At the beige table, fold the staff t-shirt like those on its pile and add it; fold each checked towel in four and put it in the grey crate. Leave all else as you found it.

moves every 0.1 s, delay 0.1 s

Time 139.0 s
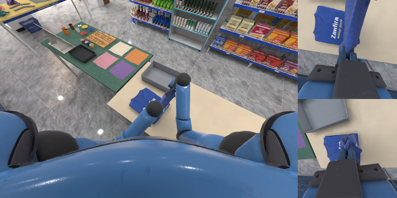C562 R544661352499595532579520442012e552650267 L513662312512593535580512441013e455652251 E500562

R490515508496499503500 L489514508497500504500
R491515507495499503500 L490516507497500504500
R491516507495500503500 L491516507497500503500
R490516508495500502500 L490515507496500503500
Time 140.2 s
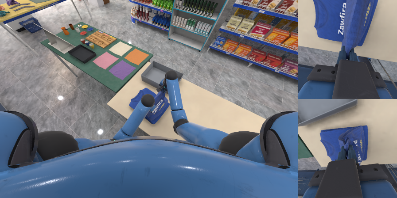C562 R530682363491599514578515440012e548646279 L499682323500598520579512440013e453652252 E500562

R489514509 L490514509497500502500
R489514508499500501500 L489514508497500501500
R489514508 L489514508498500501500
R489513509 L489514508498500502500
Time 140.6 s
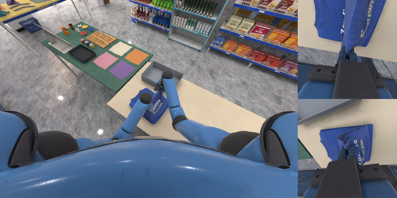C562 R525689367490599510578514439012e546644284 L494689327498599515579511439013e453652254 E500562

R489513509 L488514509497500502500
R489514508499500501500 L488514509497500501500
R489513509 L489513508498500501500
R491510507 L491510507498500501500
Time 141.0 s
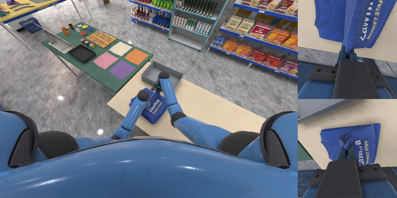C562 R520695371490599509578514439012e544641288 L489695331495599511579510439013e453652256 E500562

R494507505 L494507505
R497503502 L497503502
hold
hold
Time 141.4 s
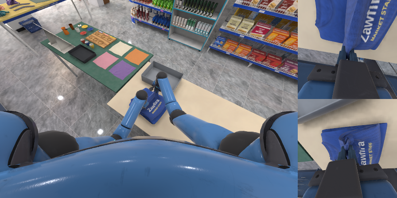C563 R517699373489599509578514439012e543639290 L486699333495599509579510439013e453652257 E500562

hold
hold
hold
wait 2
L500500499
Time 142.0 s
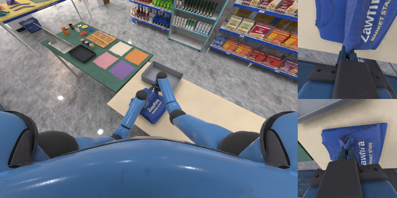C562 R517699373489599509578514439012e543639290 L486699333495599509579510439013e453652257 E500562

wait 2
R500499500e500503500 L500499500e501503501
Re500507500 Le501507502
Re500512501 L500499500e501511503
R500499500e500514501 Le502514503
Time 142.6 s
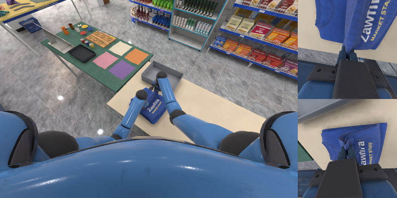C562 R517697373489599509578514439012e543640290 L486697333495599509579510439013e453652258 E500562

Re500516501 Le502516504
Re500517502 Le502518505
Re500518503 Le503518505
Re500516503 Le503517506
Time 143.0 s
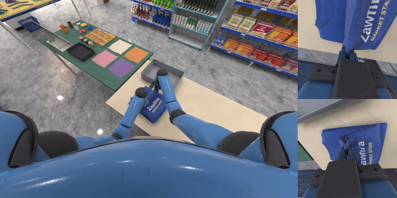C562 R517690373489599509578514439012e543639291 L486690333495599509579510439013e454651259 E500562

R500500500e500514503 Le503515505
Re500512503 L500500500e502512505
Re500509502 Le502509503
hold
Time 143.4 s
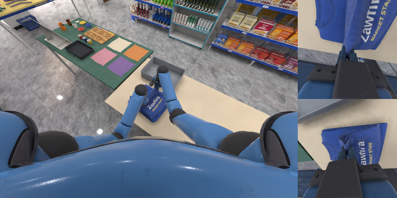C562 R517683373489599509578514439012e542639292 L486683333495599509579510439013e455651261 E500562

hold
hold
hold
hold
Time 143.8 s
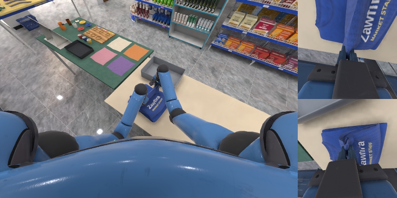C562 R517681373489599509578514439012e542639292 L486681333495599509579510439013e455651261 E500562

R500499500 L500499499
R500494500e500496500 L500494499e500496501
R500486500e500487500 L500486500e500487501
R500478500e500480501 L500479500e501480501
R500474499e500478501 L500475499e501479502
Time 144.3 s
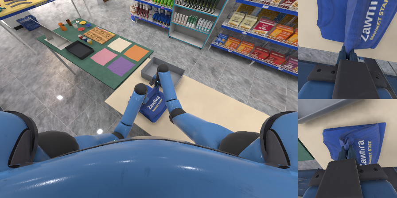C563 R517681373489599509578514439012e542640292 L486681333495599509579510439013e455652261 E500562

R500476499e500480500 L500476499e501479502
R500479500e500480500 L500478500e501480501
R500482500e500480500 L500481500e500480500
R500487500e501481499 L500487500e499480498
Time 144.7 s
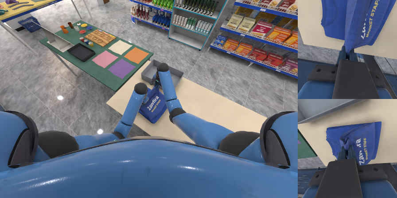C562 R517679373489599509578514439012e542639292 L486679333495599509579510439013e455652262 E500562

L500495500
R500499499
hold
hold
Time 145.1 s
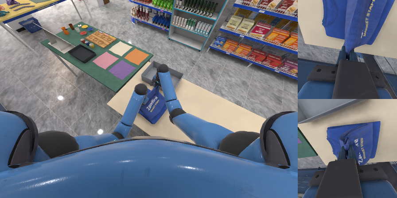C562 R517681373489599509578514439012e542639292 L486681333495599509579510439013e455651261 E500562

hold
hold
hold
R500499500
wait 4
R503496497501500500500 L503496496501500499500
R507493493502500500500 L506493493503500498500
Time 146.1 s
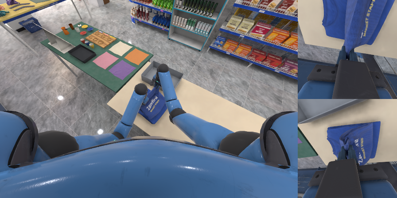C562 R517681373489599509578514439012e542638292 L486681333495599509579510439013e455651261 E500562

R511489490502500499500 L510490490504501497500
R513486488503500498500 L513487487505501497500
R514486487504501498500 L514485486506500496500
R514487486504501499500 L514486487506500496500
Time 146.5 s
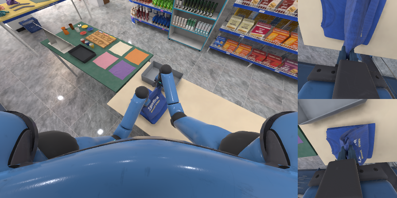C562 R522676369491599514578515440012e544641287 L491676329499599517579511439013e454652257 E500562

R514486487503500499500 L514486487506501496500
R514486488503500498500 L514486487506501496500
R515487487504501497500 L514487487505500496500
R516488487504501498500 L515488487503500496500
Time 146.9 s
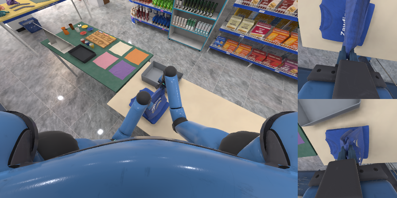C562 R528670363493598519578517440012e547645281 L497670323505596526579512440013e452652252 E500562

R516489487504500498500 L516489487503501496500
R516489487505500497500 L517489487503501496500
R516489487505501497500 L517488487502501496500
R517489487504501498500 L516488487502501496500
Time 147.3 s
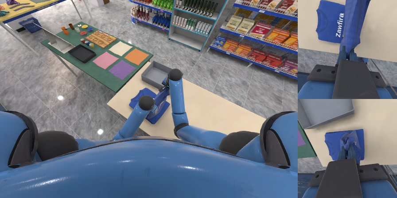C562 R535665357497596526579519441012e549648274 L504665317511595530579510440013e452652250 E500562

R517489488504500498500 L516488487502500496500
R516490488504500497500 L516489486502500496500
R517492487504501497500 L517491486502501496500
R518494486503501498500 L517495486501501496500
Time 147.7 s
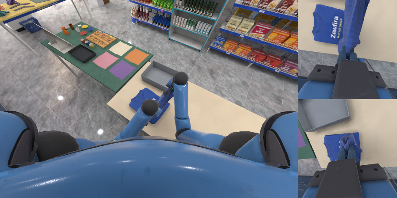C562 R543660351500595532579519442012e551650268 L512660311517593533580507440013e453652250 E500562

R518498486502500498500 L518498485500501496500
R518502486 L519500485499501497500
R519502486501501498500 L518502485499501497500
R519503486 L518503486499501497500
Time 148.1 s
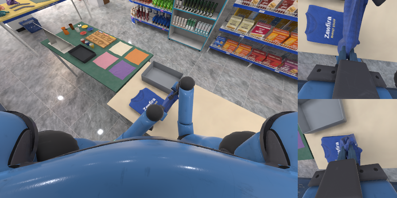C562 R551660345503594534579519442012e553651261 L520660305521592533579503439013e454652249 E500562

R516507487 L515506487498501498500
R513509490499500500500 L510506491
R507506495 L504503496
R502502499 L501501499
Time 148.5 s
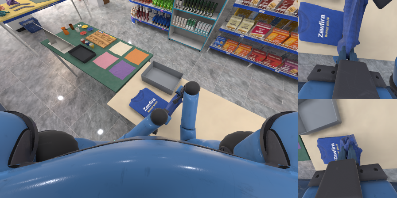C562 R558663340503594534579518442012e554652254 L526662301524592531579501438013e454652249 E500562

R500500500
hold
hold
hold
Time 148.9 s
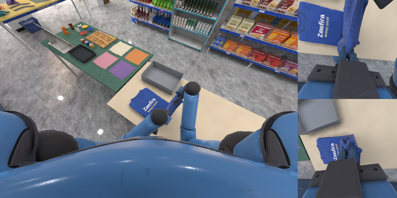C562 R558663340504594534579518442012e555652253 L526662300524592531579500438013e455652249 E500562

hold
hold
hold
hold
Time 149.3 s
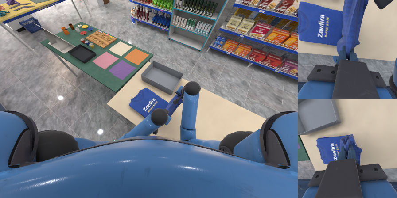C562 R558663340504594534579518442012e554652254 L526662300524592531579500438013e454652249 E500562

hold
hold
hold
hold
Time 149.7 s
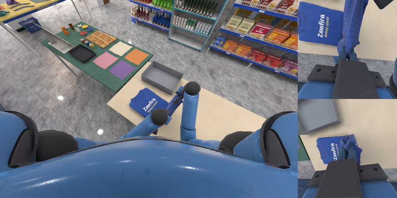C562 R558663340504594534579518442012e554652254 L526662300524592531579500438013e454652249 E500562

hold
hold
hold
B499498500
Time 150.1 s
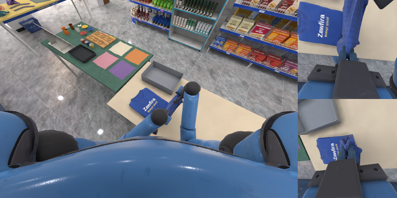C562 R558663340504594534579518442012e554652254 L526662300524592531579500438013e454652249 E500562

B494492500
L500499499 B488483500
B483475500
B481472500
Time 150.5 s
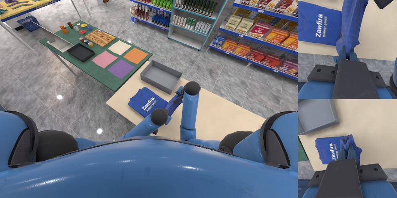C563 R559663339504594533579517441012e555652253 L527662300524592531579500438013e455652248 E500562

B482473500
B485478500
B490486500
hold
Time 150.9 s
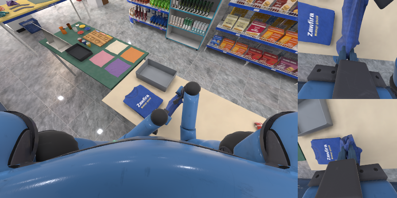C562 R557663340503594534579519442012e551652256 L525662301523592531579501438013e451652251 E500562

hold
hold
hold
hold
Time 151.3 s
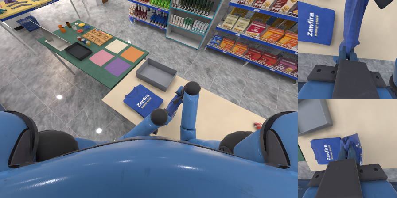C563 R558663339504594533579517442012e556652253 L527662300524592531579500438013e456652248 E500562

hold
L502499498
hold
hold
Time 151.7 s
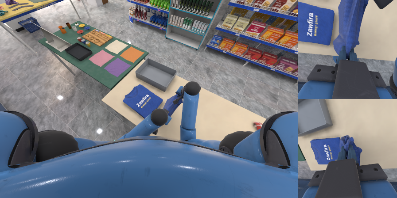C562 R557663340503594534579518442012e553652254 L526662301523592531579501438013e453652249 E500562

hold
hold
hold
hold
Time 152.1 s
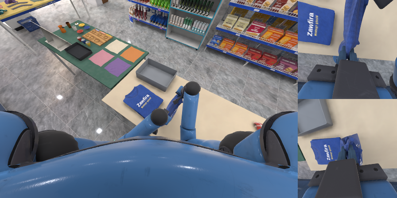C563 R558663339504594534579518442012e555652253 L526662300524592531579500438013e455652249 E500562

hold
R498504501499500501500 L498504501499500501500
R495508503498500502500 L495509503498500502500
R493512505497500502500 L493513504498500503500
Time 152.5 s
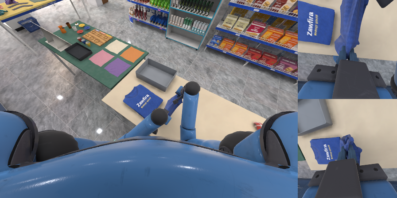C562 R557664340502595532579518441012e554652254 L525664301522593530579501438013e454652249 E500562

R492515506496500503500 L492517505498500504500
R490514508496499503500 L489515507498499504500
R487512509497499502500 L487512509498499503500
R485510510498500501500 L485510510499500502500
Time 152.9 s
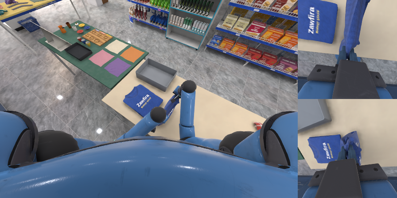C562 R553670343499596527579517441012e554652257 L521671304517595527579503439013e453653249 E500562

R485508510499500501500 L484509510499500502500
R487506508499500501500 L487507508500500502500
R491505506 L491504506500500501500
R496502503 L496501502500500501500
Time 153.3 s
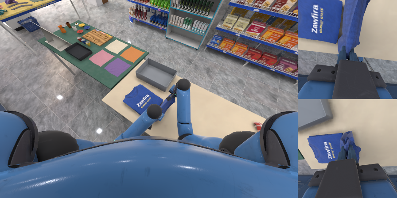C562 R547674347498597524578517440012e554651260 L515674308514596526579505439013e451653247 E500562

L499500500
hold
hold
hold
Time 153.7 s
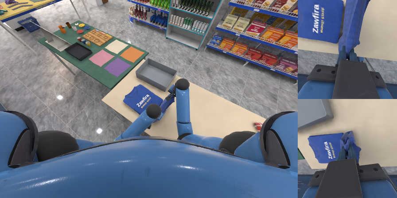C562 R546675347497597524579517440012e553651261 L514675308514596526579505439013e450653248 E500562

hold
hold
B501502500
B507510500
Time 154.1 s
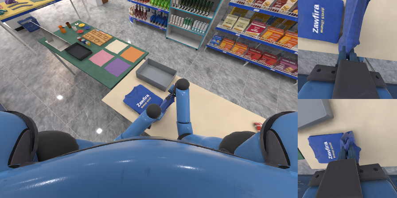C562 R547675347497597524579517440012e553651261 L515675308514596526579505439013e451653247 E500562

B516522500
B523533500
R493501505 B527539500
B529541500
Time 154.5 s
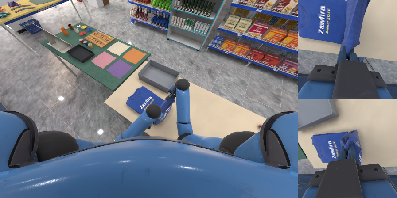C562 R546675348497597525578518441012e553651260 L514675309513596526579506439013e451653247 E500562

B526537500
B520528500
B511515500
hold
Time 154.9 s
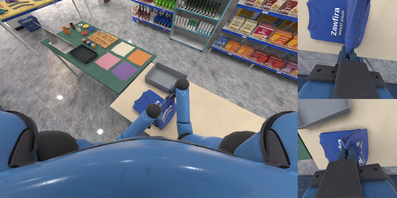C563 R548675347498597524579516440012e557651258 L516675307515596525579504439013e454653245 E500562

hold
hold
hold
hold
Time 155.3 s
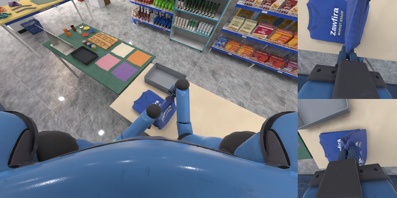C562 R546675348497597525578518441012e551651262 L514675309513596526579506439013e449653249 E500562

hold
hold
hold
hold
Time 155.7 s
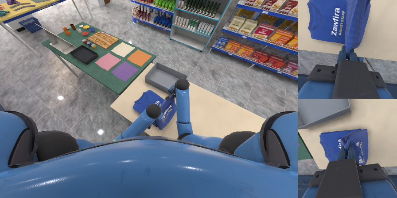C563 R547675347498597524579517440012e554651260 L515675308514596525579505439013e452653247 E500562

hold
hold
hold
R496503504499500500500 L496503503499500501500
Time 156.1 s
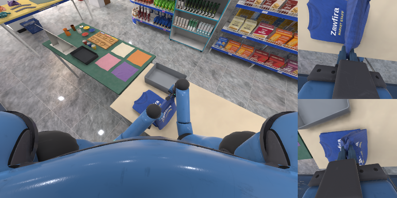C562 R546675347497597524578517440012e553651261 L514675308513596526579505439013e450653248 E500562

R493506506498500501500 L494506506499500502500
R491509509497500502500 L492509509498500503500
R489512511496500502500 L489512511497500504500
R487512513496500502500 L488513512498500504500
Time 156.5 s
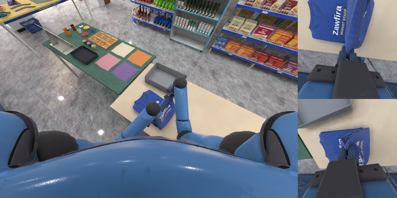C562 R543678351496598520578516440012e553651264 L512678311510597523579506439013e451653248 E500562

R486512513496500502500 L487513512498499504500
R486512513496499502500 L487512512497499505500
R487513513496499502500 L487512512497500505500
R488513512497500502500 L488513511498500504500
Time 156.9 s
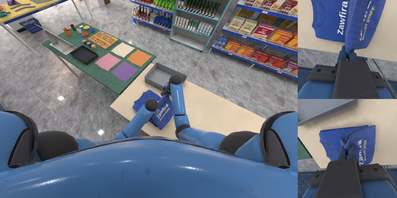C562 R537684356493599513578514440012e551649271 L506684317503598519579509439013e452652250 E500562

R487513511498500501500 L488514510498500503500
R487513510498500501500 L487514510497500502500
R487514510498500500500 L486514510497500502500
R486514510499500500500 L486514510497500502500
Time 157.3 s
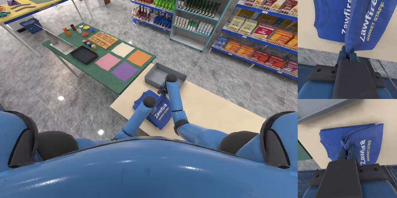C562 R531690361491599509578512439012e549646278 L500690322499599514579509439013e453652252 E500562

R486514510499500500500 L487514510497500502500
R487514511499500500500 L487514510497500502500
R487515510499500500500 L487515510498500502500
R488515510 L487515510498500501500
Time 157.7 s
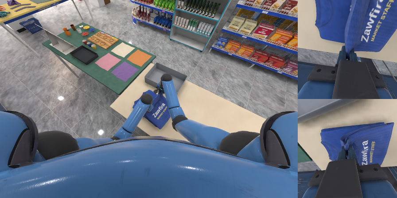C562 R525697366492599507578510439012e547644283 L494697326497599510578509439013e453652254 E500562

R488514510500500500500 L487515510497500500500
R487514509 L487515509497500500500
R487514509499500500500 L488515509497500501500
R490512508 L490512507
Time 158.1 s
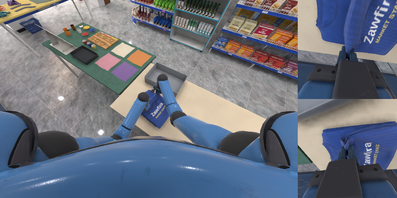C562 R520704370492600506579510439012e544641289 L489704331496600505579506438013e453652257 E500562

R493508506 L493508505499500500500
R497503502 L497504502
hold
hold
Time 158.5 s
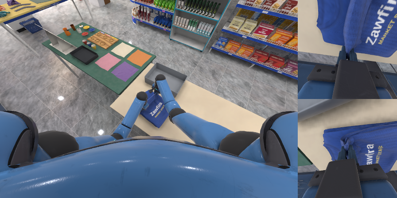C563 R517708372492600505579509439012e542638292 L486708332496600503579505438013e454651258 E500562

R500500500500500499500
R500500500
hold
hold
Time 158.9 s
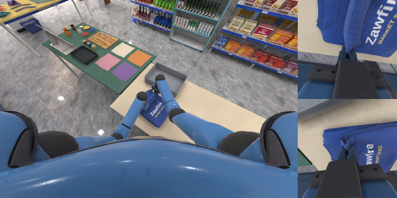C562 R517707372493600505579509439012e542638293 L486708333496600504579505438013e454651259 E500562

hold
R500499500 L499500500
R500499501
hold
hold
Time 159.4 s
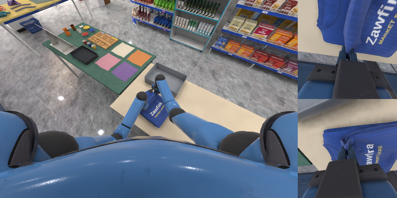C562 R517707373493600505579509439012e541638293 L486708333496600504579505438013e453651259 E500562

hold
R500499500 L500499500
Re500504499 Le500503501
Re500509498 Le500507501
R500499500e500512498 Le500511501
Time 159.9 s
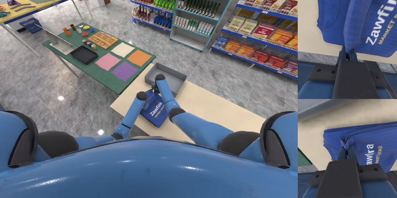C562 R517707373493600505579509439012e542638293 L486707333496600504579505438013e454651259 E500562

Re500514499 Le501513502
Re500517499 Le501515502
Re500519499 Le501517503
Re500520499 Le502518503
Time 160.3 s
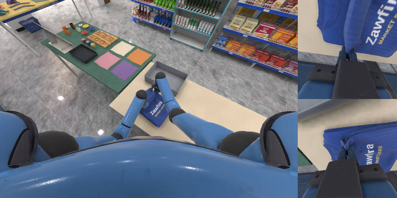C562 R517701373493600506579509439012e542638292 L486701333496600504579505438013e454651259 E500562

Re500520500 Le502519504
Re500519501 Le502519504
Re500518501 Le502518504
Re500516501 Le502516504
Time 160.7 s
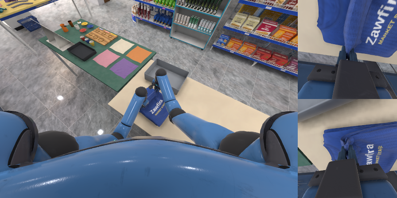C562 R517692373493600505579509439012e542638292 L486692333496600504579505438013e454651260 E500562

Re500514501 Le502514504
Re500512501 Le502512504
R500500500
Re500505501 Le501505502
